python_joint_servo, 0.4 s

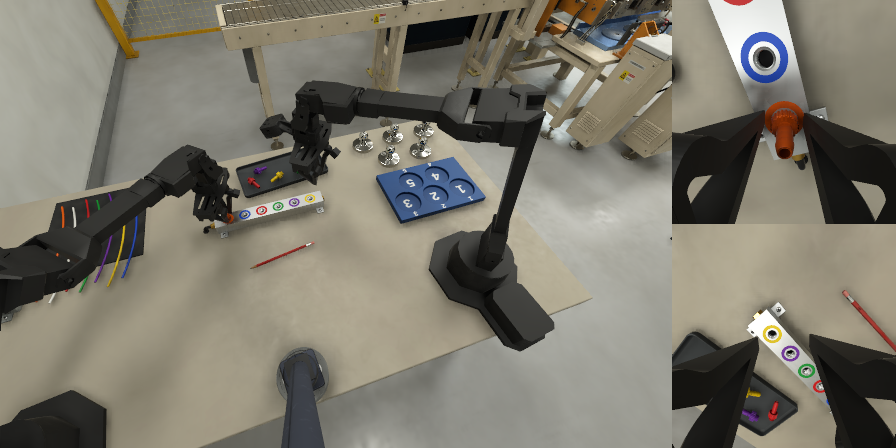R joints 42 15 84 0 82 -6, 377 -181 154, 0 0 -100, -74 67 0, 38. L joints 47 47 50 0 82 112, 437 58 45, 0 -1 -100, -90 43 0, 28. Camera -94 -29 657, 52 -23 -82, -40 -92 0
right.servo_j([0.738, 0.257, 1.466, 0.000, 1.426, -0.098])
right.gripper.move(0.038)
left.servo_j([0.827, 0.823, 0.879, 0.005, 1.437, 1.951])
left.gripper.move(0.028)

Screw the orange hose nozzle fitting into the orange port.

left.servo_j([0.827, 0.823, 0.879, 0.006, 1.437, 2.775])
